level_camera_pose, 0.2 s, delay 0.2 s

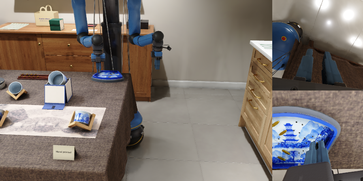R -263 675 1783, -1 100 0, -99 -1 -11, 5. L 153 657 1811, 0 100 0, 13 0 -99, 22. Base. Camera 1515, 0 42 91, 100 0 0
R434669696499600500401499489005 L538664703500600500513500401022 B500500500

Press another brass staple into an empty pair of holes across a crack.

R442670695500600500401500488000
